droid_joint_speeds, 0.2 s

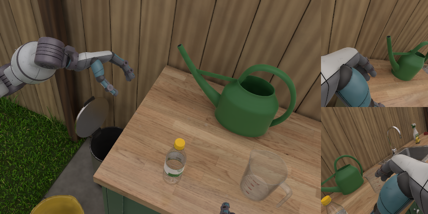R joints 83 34 5 109 65 -85 53, 790 -286 1141, 26 80 -55, 96 -20 17, 119, tips 21 -14 152, 30 130 154, 6 130 155. L joints 85 50 -17 128 46 -88 101, 751 239 1095, 50 -64 -58, -78 -63 2, 72, tips 21 -12 153, 30 -104 155, 6 -104 155. Torso joints 273. Camera 535 -507 1910, 29 57 -77, 93 -36 9

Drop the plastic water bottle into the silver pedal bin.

[0.00, 0.00, 0.00, 0.01, 0.00, 0.00, 0.01, 0.00, 0.000, 0.000, 0.000, 0.000, 0.000, 0.000, 0.000, 0.000, 0.000, 0.70, -0.45, -0.53, -0.24, -0.07, -0.48, -0.15, 0.40, 0.000, 0.000, 0.000, 0.000, 0.000, 0.000, 0.000, 0.000, 0.000, 0.000]
